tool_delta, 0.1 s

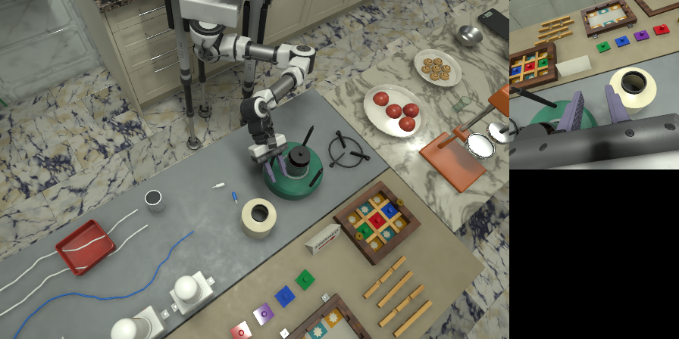R 163 878 401, 41 65 -64, -84 0 -54, 34. Base. Camera 1104, 9 90 43, 100 -10 0

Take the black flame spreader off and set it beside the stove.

R489453475503498498500 B500500500
